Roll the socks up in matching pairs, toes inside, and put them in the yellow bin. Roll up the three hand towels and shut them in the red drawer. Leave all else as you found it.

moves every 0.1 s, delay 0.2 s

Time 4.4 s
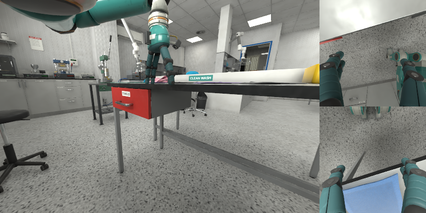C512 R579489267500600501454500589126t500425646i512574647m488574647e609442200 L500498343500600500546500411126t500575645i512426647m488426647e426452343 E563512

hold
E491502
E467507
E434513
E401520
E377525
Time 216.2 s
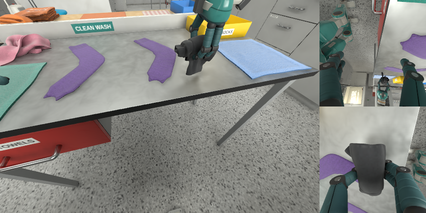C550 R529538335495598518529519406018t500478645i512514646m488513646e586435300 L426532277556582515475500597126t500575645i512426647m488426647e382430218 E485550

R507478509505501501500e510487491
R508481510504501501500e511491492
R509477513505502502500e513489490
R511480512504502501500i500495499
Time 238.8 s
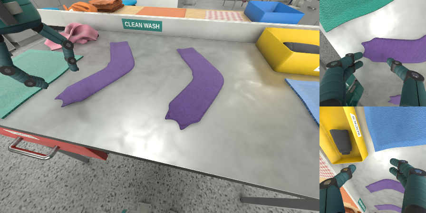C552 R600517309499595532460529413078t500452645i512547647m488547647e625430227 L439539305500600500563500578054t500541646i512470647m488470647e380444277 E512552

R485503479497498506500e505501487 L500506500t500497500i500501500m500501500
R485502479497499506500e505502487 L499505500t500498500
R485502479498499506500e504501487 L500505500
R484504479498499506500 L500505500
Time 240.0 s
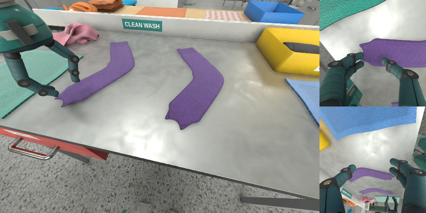C552 R578522281473593523460511409078t500452645i512547647m488547647e630433212 L439546305500600500563500577040t500529646i512472647m488472647e381448280 E512552

R482510481499499506500 L500506500
R482511481498499506500e501502500 L500505500
R482510482498498506500e500502502 L500504500
R485508486499498505500e501503501 L500504500
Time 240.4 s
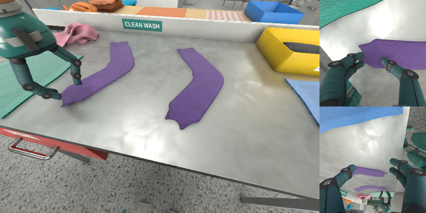C552 R570526272464591521461506408078t500452645i512547647m488547647e631435210 L439549305500600500563500578040t500529646i512472647m488472647e382449280 E512552

R490505490499499504500e500503501 L500502500
R494504494499500502500 L500503499500500501500
R498500498
hold
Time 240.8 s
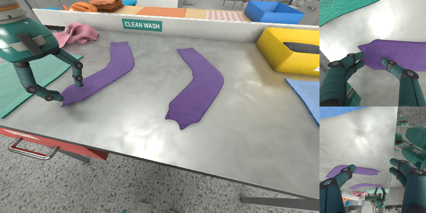C552 R564529266457589518462500407078t500452645i512547647m488547647e631436210 L439550305500600500563500578040t500529646i512472647m488472647e382450281 E512552

hold
hold
L500502500
L500503500
L500504500
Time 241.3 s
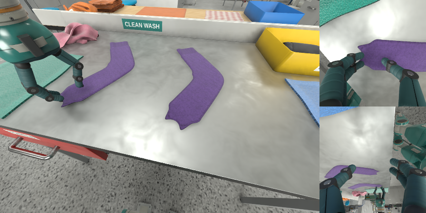C552 R563529265457588518462500407078t500452645i512547647m488547647e631436210 L439550305499600500563500578040t500529646i512472647m488472647e382450281 E512552

L500505500
L500505500
L500504501
L500504501
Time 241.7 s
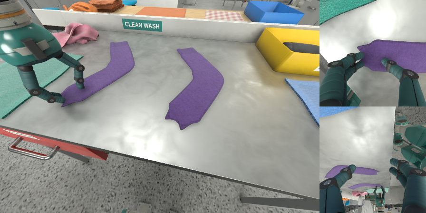C552 R563529265457588518462500408078t500452645i512547647m488547647e631436210 L439552305500600500563500578040t500529646i512472647m488472647e382451282 E512552

L500505500
L500500500
Lt500501500
hold
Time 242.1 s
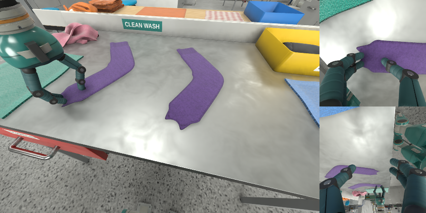C552 R563529265457588518462500408078t500452645i512547647m488547647e631436210 L439553305500600500563500577039t500528645i512472647m488472647e383452282 E512552

hold
Lt500501500
hold
hold
L500501499
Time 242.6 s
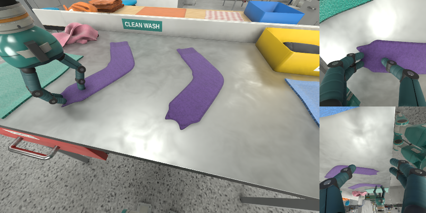C552 R563529265457588518462500408078t500452645i512547647m488547647e631436210 L439553305500600500563500578040t500529645i512472647m488472647e383452282 E512552

L500502499
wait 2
Lm500500499
hold
Li500500499
Lm500499500
L499502500t500496501i500505500m500504501
Lt500496500i500504500
Lt500495500
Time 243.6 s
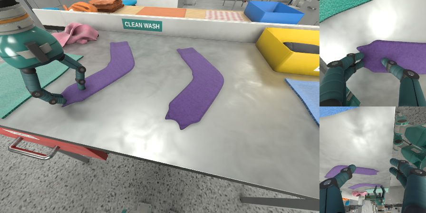C552 R563529265457588518462500408078t500452645i512547647m488547647e631436210 L439553305500600500563500578040t500529645i512472646m488472646e383452282 E512552

Lt500495500i500505500m500505500
Lt500495500m500505500
Lt500495500i500504500m500505500
Lt500495500i500504500m500505500
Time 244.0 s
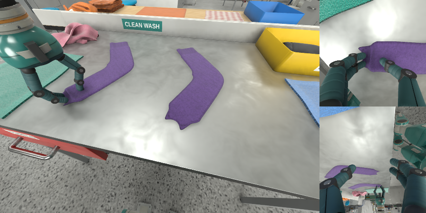C552 R563529265457588518462500408078t500452645i512547647m488547647e631436210 L439553305500600500563500577031t500525645i512476646m488476647e383452282 E512552

Lt500496500i500504500m500505500
L500503499t500496500i500504500m500505500
Lt500496500i500504500m500505500
Lt500496500i500504500m500505500
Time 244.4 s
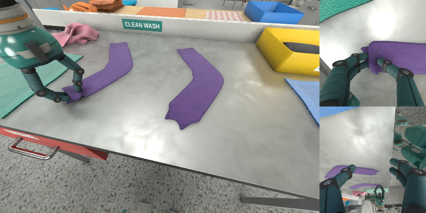C552 R563529265457588518462500408078t500452645i512547647m488547647e631436210 L439553305500600500563500577020t500519645i512481646m488482647e383452282 E512552

L499502500i500504500m500504500
Lt500497500i500504500m500504500
Lt500497501i500504500m500504500
Lt500497501i500504500m500504500
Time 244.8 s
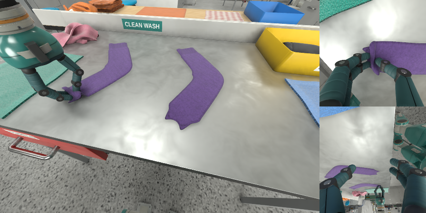C552 R563529265457588518462500408078t500452645i512547647m488547647e631436210 L439553305500600500563500577009t500514645i512486646m488488646e383452282 E512552

Lt500497500i500504500m500504500
L499503499t500496500i500504500m500504500
Lt500496500i500504500m500504500
Li500505500m500505500
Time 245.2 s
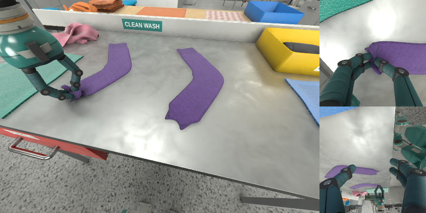C552 R563529265457588518462500408078t500452645i512547647m488547647e631436210 L439553305500600501563500577002t500510645i512490646m488493646e383452282 E512552

L500502499t500501500i500505500m500505500
Li500506500m500506500
Lt500501500i500506500
Lt500497499i500503499m500503499
Lt500491497i500505497m500506497
L499502500t500485494i500509495m500510495
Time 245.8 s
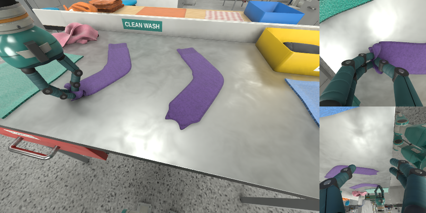C552 R563529265457588518462500408078t500452645i512547647m488547647e631436210 L439553305500600500563500578000t500512646i512496648m488497648e383452282 E512552

L499502500t500485494i500510495m500511495
Lm500511494
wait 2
L500501500500500500500
L500494501501500499500
L501486504503499498500
L503476507504499496500
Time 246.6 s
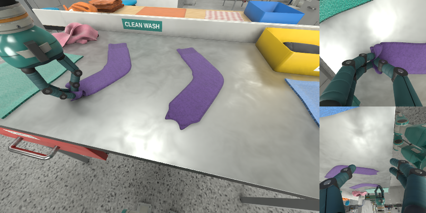C552 R563529265457588518462500408078t500452645i512547647m488547647e631436210 L439553305500600501563500577000t500509646i512497647m488496647e383452282 E512552

L504469508505499495500
L504466510506498495500
L504467511506498495500
L505468512506499495500
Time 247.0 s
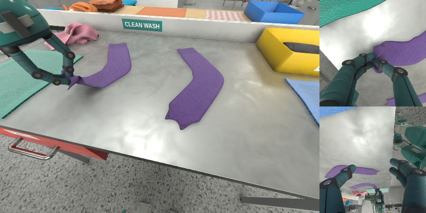C552 R563529265457588518462500408078t500452645i512547647m488547647e631436210 L441541309506600508562490578000t500509646i512497647m488496647e379447277 E512552

L506468513506499495500
L507468513506499496500
L508469514506499496500
L508470515506499496500
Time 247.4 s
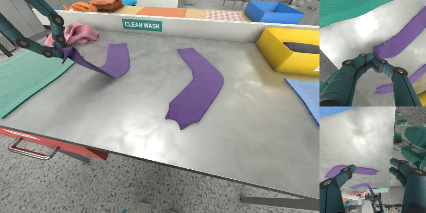C552 R563529265457588518462500408078t500452645i512547647m488547647e631436210 L444527314513598517559478578000t500509646i512497647m488496647e375442271 E512552

L509470516506499495500
L510470517506499495500e501490497
L510470517506499496500
L510469518506499496500
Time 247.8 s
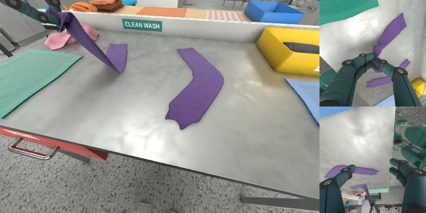C552 R563529265457588518462500408078t500452645i512547647m488547647e631436210 L447515320518595525556469577000t500509646i512497647m488496647e374438269 E512552

L511470517506499495500
L512471517506499495500
L512471518507499496500
L512472517507499496500
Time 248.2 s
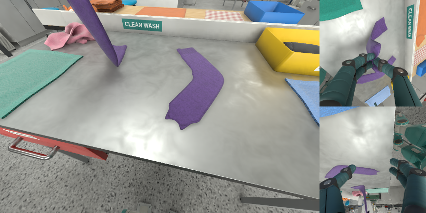C552 R563529265457588518462500408078t500452645i512547647m488547647e631436210 L452500329525590535552457574000t500509646i512497647m488496647e375435268 E512552

L513473517506499496500
L514472516506499496500
L514470516506499496500
L515469516506500496500e507492505
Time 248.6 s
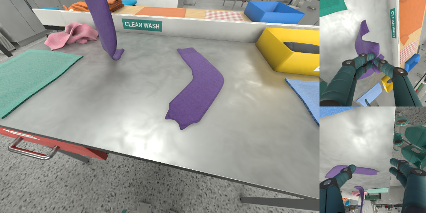C552 R563529265457588518462500408078t500452645i512547647m488547647e631436210 L457489336529586543549448570000t500510646i512497647m488496647e377433270 E512552

L516468516506500495500e509491506
L517469516506500496500
L518471516506500496500
L520471516507500496500
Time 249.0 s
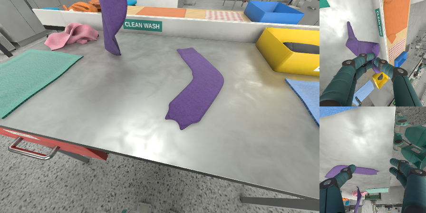C552 R563529265457588518462500408078t500452645i512547647m488547647e631436210 L465473344535579551544438565000t500510646i512497647m488496647e381430273 E512552

L521475516506500496500
L522479515506500496500
L522483515506500496500
L524488516505502496500
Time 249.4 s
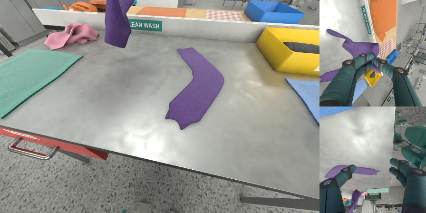C552 R563529265457588518462500408078t500452645i512547647m488547647e631436210 L474461351539572558540430559000t500510646i512497646m488496647e387428278 E512552

L526492516505504496500
L528494516504504497500e519499514
L531494515504505497500e522498514
L534495514504505497500
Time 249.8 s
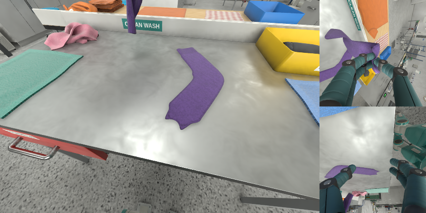C552 R563529265457588518462500408078t500452645i512547647m488547647e631436210 L485456358545565561538424553000t500510646i512497646m488496647e393427283 E512552

L534497514503505497500
L535499514503505497500
L535498512504506497500
L534500510503507498500
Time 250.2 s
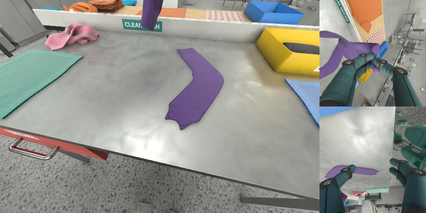C552 R563529265457588518462500408078t500452645i512547647m488547647e631436210 L498455363552561560539421547000t500510646i512497646m488496647e404428290 E512552

L534502509501508499500
L534505508500508500500
L533508507500508500500
L527508506501506500500e523506508
